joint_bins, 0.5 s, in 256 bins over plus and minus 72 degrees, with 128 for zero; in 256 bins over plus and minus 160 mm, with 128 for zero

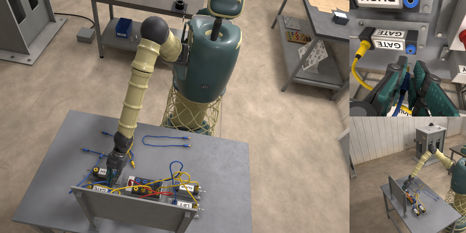R joints 141 9 -13 106 28 2 -24, 828 -445 133, 54 -19 -82, 34 94 1, 13. Torso joints 641. Base. Camera 1301 -244 1299, -61 5 -79, -6 99 11

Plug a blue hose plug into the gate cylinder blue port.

124 133 131 129 126 136 128 15 128 128 128 128
